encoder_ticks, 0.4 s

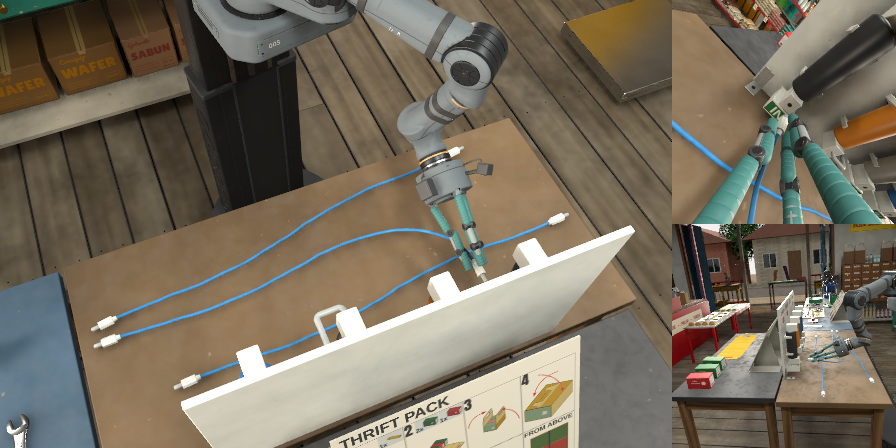R joints -29 0 95 112 71 -110 141, 654 132 85, 92 -15 -36, 36 -5 93, 21. Torso joints 916. Base. Camera 987 -415 1201, -42 28 -86, 53 85 1
1722,2044,3126,3321,2855,797,3654,21,916,0,0,2048

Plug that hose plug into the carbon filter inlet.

1746,2045,3107,3279,2804,860,3581,0,916,0,0,2048
